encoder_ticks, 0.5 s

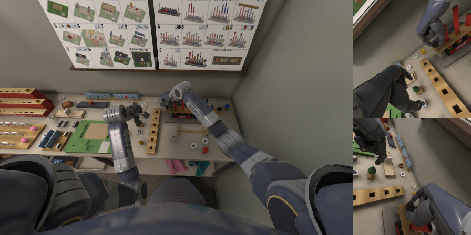R joints -4 46 -39 64 31 -64 -5, 576 77 121, 1 0 -100, 71 70 0, 12, tips 15 26 124, 15 63 125, 7 45 63, -11 43 56, -22 42 51. L joints -40 12 51 113 -2 -84 -13, 464 224 134, 0 0 -100, -100 -1 0, 39, tips 15 -9 124, 15 -84 126, 6 -43 75, -10 -40 66, -22 -40 59. Torso joints 651. Base. Camera 105 3 700, 56 2 -83, 3 -100 0
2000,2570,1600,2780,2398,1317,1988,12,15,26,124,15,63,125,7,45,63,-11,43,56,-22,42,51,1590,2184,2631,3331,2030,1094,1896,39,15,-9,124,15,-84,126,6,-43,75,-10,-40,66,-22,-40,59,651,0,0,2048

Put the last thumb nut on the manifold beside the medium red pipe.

1998,2568,1599,2774,2397,1324,1986,0,18,49,117,19,40,116,7,45,63,-11,43,55,-22,42,51,1590,2184,2631,3331,2030,1094,1896,40,15,-9,124,15,-84,126,6,-43,74,-10,-41,66,-21,-40,59,651,0,0,2048
